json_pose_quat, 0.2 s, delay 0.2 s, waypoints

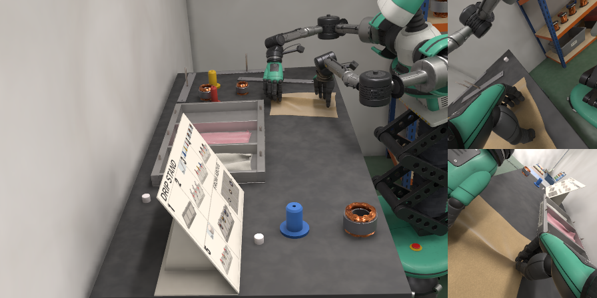R 555 -171 31, 1 1 -100, 28 96 1, 0, tips 15 40 124, 21 51 126, 3 49 125, -13 47 122, -28 48 109. L 372 -117 20, 0 -1 -100, 28 96 -1, 63, tips 15 -8 125, 21 -86 126, 4 -86 125, -12 -86 122, -28 -89 109. Base. Camera 994 1748 845, -9 -88 -46, -99 14 -7
{"right": {"position": [0.555, -0.171, 0.031], "rotation": [0.003, 0.143, 0.990, 0.007], "gripper": 0.000, "thumb": [0.015, 0.040, 0.124], "index": [0.021, 0.051, 0.126], "middle": [0.003, 0.049, 0.125], "ring": [-0.013, 0.047, 0.122], "little": [-0.028, 0.048, 0.109]}, "left": {"position": [0.372, -0.117, 0.020], "rotation": [0.000, 0.142, 0.990, -0.004], "gripper": 0.063, "thumb": [0.015, -0.008, 0.125], "index": [0.021, -0.086, 0.126], "middle": [0.004, -0.086, 0.125], "ring": [-0.012, -0.086, 0.122], "little": [-0.028, -0.089, 0.109]}, "base": [0.000, 0.000, 0.000]}

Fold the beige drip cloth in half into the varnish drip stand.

{"right": {"rotation": [0.001, 0.142, 0.990, 0.006], "thumb": [0.020, 0.075, 0.106], "index": [0.019, 0.031, 0.116], "middle": [0.005, 0.040, 0.120], "little": [-0.028, 0.049, 0.109]}, "left": {"position": [0.372, -0.116, 0.015], "rotation": [0.001, 0.141, 0.990, -0.008], "gripper": 0.062, "thumb": [0.015, -0.009, 0.125]}}
